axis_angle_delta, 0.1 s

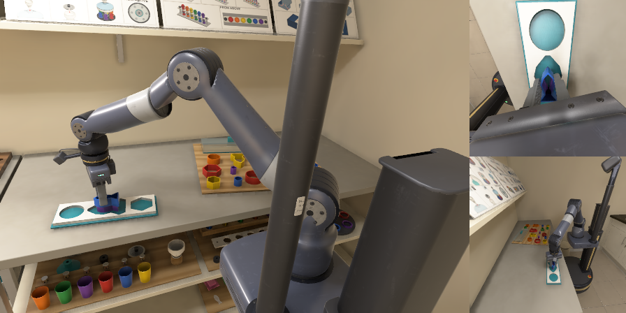R 430 440 55, 1 0 -100, 98 17 1, 27. Base. Camera -360 388 558, 82 -37 -44, -38 -92 7

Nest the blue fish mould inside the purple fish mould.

position: 0.0 0.0 -0.5; gripper: 1.9
base: 0.0 0.0 0.0
